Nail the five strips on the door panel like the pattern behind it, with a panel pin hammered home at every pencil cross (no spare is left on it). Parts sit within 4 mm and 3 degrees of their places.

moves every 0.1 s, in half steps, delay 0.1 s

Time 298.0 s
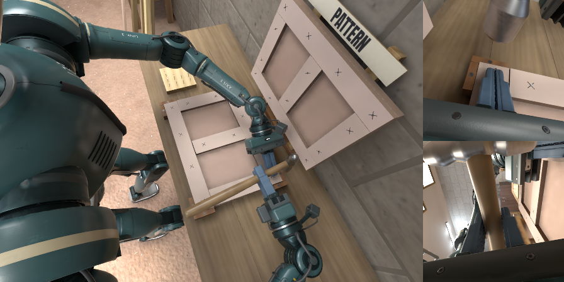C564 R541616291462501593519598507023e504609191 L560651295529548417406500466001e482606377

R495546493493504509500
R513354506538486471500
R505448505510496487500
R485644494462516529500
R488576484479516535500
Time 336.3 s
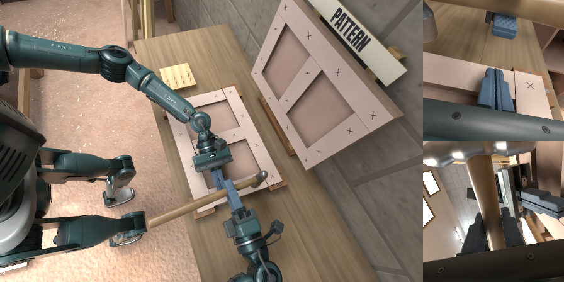C564 R521625283466500594500600500023e472614200 L520650280531540414406500467001e441609365

R420416479518490470500e462476424
R403398472521488465500e457464417 Le502494500
R407428473516490472500
R434576481481504505500
R462698485450518537500
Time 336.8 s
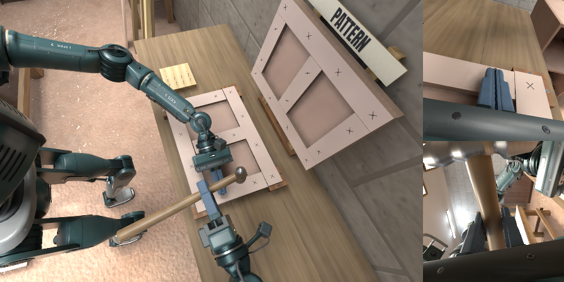C564 R501609277460497592521597512023e461608182 L520650280531540414406500467001e442609365

R488584484477514535500
R514398486519502509500
R553400508520498499500
R589492529508498499500
R605550543499500504500
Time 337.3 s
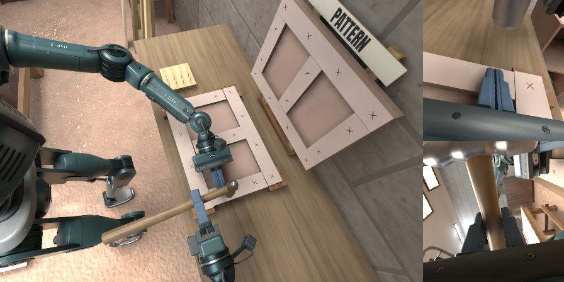C564 R506617276466498594502600502023e464610186 L520650280531540414406500466001e441609365

R593548539496500501500
R551528523
R515510508
hold
hold
